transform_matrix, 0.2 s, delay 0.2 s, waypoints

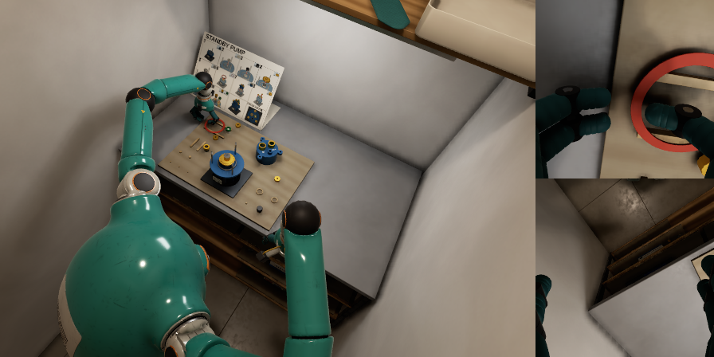R 325 -180 358, 0 0 -100, 0 100 0, 126, tips 0 -75 146, 12 74 147, -12 74 147. L 456 649 21, -1 3 -100, 59 -81 -3, 26, tips 0 25 129, 12 -19 131, -12 -19 131. Base. Camera 72 -377 1145, 36 45 -82, 87 -49 11
right matrix: -1.000 0.000 0.000 0.325 0.000 1.000 0.000 -0.180 0.000 0.000 -1.000 0.358; gripper: 0.126; thumb: 0.000 -0.075 0.146; index: 0.012 0.074 0.147; middle: -0.012 0.074 0.147
left matrix: 0.808 0.589 -0.014 0.456 0.589 -0.808 0.027 0.649 0.004 -0.030 -1.000 0.021; gripper: 0.026; thumb: 0.000 0.025 0.129; index: 0.012 -0.019 0.131; middle: -0.012 -0.019 0.131
base: 0.000 0.000 0.000

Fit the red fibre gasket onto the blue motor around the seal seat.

left matrix: 0.808 0.589 -0.014 0.456 0.589 -0.808 0.027 0.649 0.004 -0.030 -1.000 0.026; gripper: 0.023; thumb: 0.000 0.021 0.129
